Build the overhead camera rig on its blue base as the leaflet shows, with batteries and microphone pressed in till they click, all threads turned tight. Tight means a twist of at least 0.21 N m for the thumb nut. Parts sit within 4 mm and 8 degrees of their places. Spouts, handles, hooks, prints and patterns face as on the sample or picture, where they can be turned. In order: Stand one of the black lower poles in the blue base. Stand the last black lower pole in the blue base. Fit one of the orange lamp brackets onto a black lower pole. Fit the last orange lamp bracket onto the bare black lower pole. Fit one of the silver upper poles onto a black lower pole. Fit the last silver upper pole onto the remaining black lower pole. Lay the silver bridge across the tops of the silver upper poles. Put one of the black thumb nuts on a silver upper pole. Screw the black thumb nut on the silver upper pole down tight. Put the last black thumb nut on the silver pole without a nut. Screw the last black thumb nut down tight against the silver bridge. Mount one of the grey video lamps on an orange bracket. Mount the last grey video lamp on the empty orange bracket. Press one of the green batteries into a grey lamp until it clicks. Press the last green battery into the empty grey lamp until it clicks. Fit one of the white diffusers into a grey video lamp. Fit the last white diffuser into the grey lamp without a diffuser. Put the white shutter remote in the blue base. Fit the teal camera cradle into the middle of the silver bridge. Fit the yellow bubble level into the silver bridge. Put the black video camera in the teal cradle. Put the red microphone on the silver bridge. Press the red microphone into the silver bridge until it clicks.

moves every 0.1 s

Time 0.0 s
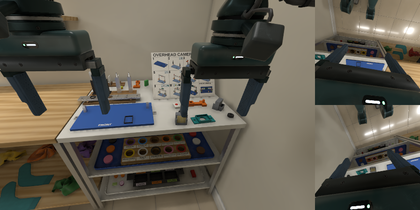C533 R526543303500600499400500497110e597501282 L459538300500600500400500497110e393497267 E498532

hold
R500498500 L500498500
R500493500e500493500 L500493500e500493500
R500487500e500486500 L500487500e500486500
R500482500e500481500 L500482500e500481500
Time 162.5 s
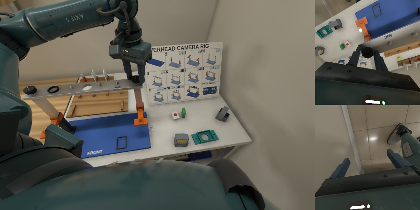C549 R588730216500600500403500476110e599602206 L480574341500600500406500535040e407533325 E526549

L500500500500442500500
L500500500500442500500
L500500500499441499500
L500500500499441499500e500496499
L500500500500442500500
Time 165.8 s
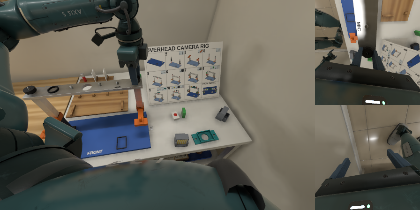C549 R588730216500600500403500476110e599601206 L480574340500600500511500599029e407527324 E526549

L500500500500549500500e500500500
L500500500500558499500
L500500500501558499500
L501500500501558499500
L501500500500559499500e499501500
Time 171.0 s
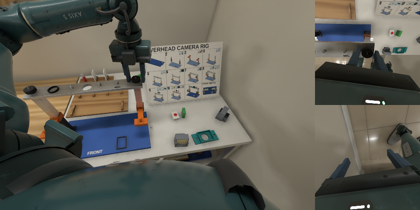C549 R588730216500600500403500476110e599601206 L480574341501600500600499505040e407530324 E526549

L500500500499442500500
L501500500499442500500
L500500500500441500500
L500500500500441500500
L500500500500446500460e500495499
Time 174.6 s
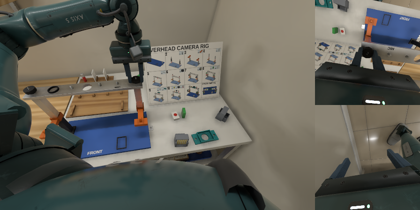C549 R588730215500600500403500476110e599602206 L480575341500600501400500497029e407533325 E526549

L500500500499520500500
L500500500500496500500
hold
hold
hold
hold
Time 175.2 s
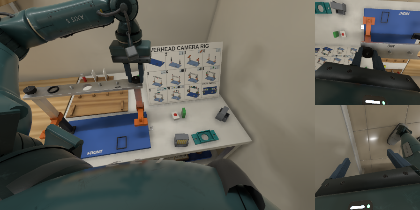C549 R588730216500600500403500476110e599602206 L480575341500600500400500503029e407533325 E526549

L500500500500506500500
L500500500500511500500
L500500500500509500500
hold
hold
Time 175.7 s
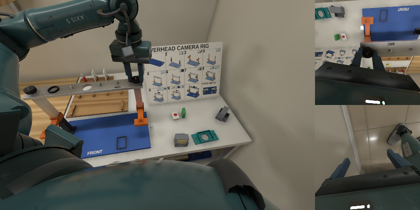C549 R588730216500600500403500476110e599602206 L480575341500600500401500512029e407534325 E526549

L500500500500502500516
hold
hold
hold
L500498500
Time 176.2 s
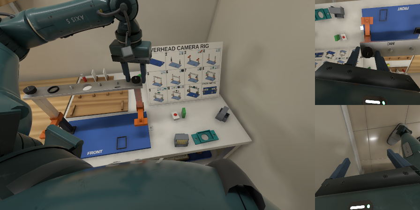C549 R588730216500600500403500476110e599602206 L480575341500600500401500514045e407534325 E526549

L500491499
L501483499
L506478500501501500500
L515479501502502499500
L531495502503504497500
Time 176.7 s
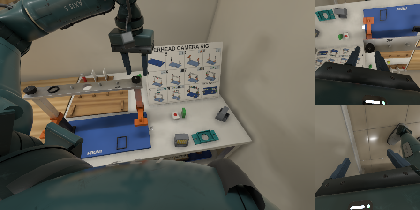C549 R588730216500600500403500476110e599602206 L484566341501600502401501516045e411530327 E526549

L546513502504506497500e530497515
L552523502505507496500
L554525502507508496500
L554526502507509495500
L553526503508509495500
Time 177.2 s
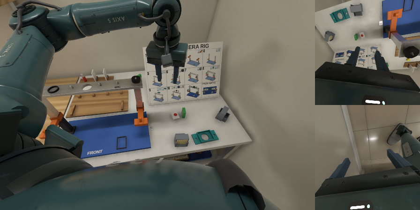C549 R588730216500600500403500476110e599601206 L511577341509599511405505530045e431532335 E526549

L553526503508509495500
L553526502509509495500
L553527501509509496500
L552528501509509496500
L552528501509509496500
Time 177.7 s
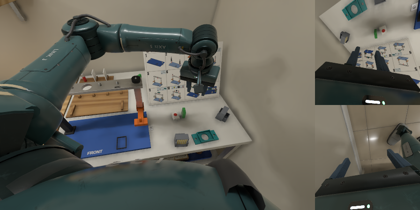C549 R588730216500600500403500476110e599601206 L540591342519595524412506546045e454538337 E526549

L552529500509509496500
L552529500509508496500
L551529500509508497500
L547529501508507498500
L543529503507506498500
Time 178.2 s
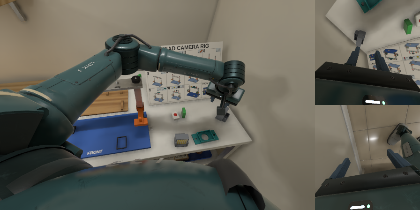C549 R588730216500600500403500476110e599601206 L568607342528589535420502560045e477547332 E526549

L532529507505504498500
L521528509503503499500
L512523510502501499500
L506516508
L503509504
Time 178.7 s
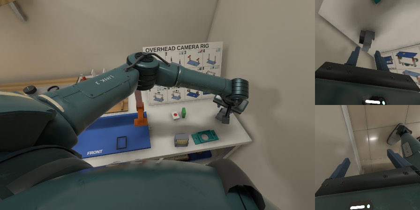C549 R588730216500600500403500476110e599601206 L579620345532587538423500564045e488554325 E526549

hold
hold
hold
hold
L504507503500501500500
L508514505500502500500
